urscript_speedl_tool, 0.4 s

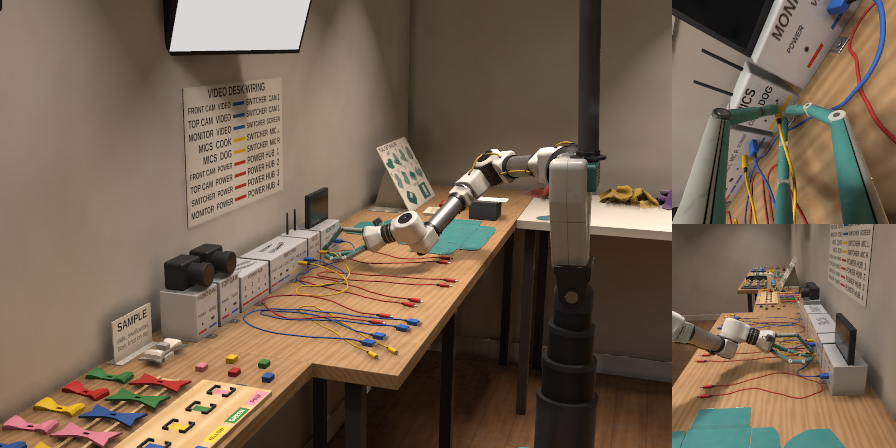R -25 680 2562, -87 38 32, 35 93 -13, 12, tips 0 -16 199, 10 5 199, -9 5 199. Base. Camera 717, 0 22 98, 100 0 0

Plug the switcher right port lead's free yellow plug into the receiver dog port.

speedl(in_tool([0.016, 0.003, -0.013, 0.10, -0.23, -0.10]), a=5)
rq_move(242)
set_thumb([0.000, 0.000, 0.000])
set_index([0.000, 0.000, 0.000])
set_middle([0.000, 0.000, 0.000])
set_base([0.000, 0.000, 0.000])
